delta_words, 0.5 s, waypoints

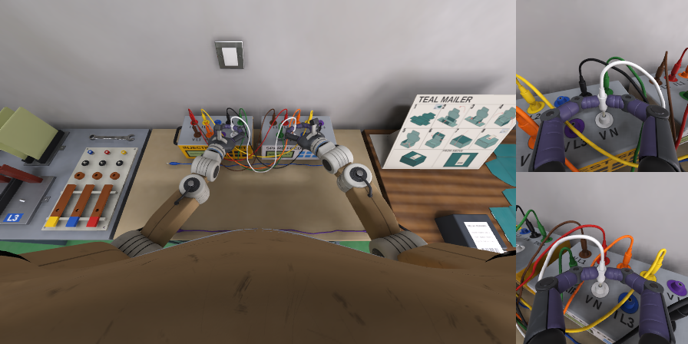R 138 516 462, -39 35 85, 91 0 42, 6, tips 0 -12 130, 0 11 130. L -98 515 463, 25 24 94, 97 0 -26, 6, tips 0 13 129, 0 -10 130. Base. Head 0 63. Camera 671, 0 89 45, 100 0 0

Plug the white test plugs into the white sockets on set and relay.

R left 1 down 5 near 1 tipaway 0 close 6t500516489i500475481 L down 4 near 2 tipaway 0 close 6t500486492i500521487 B500500500 E499499
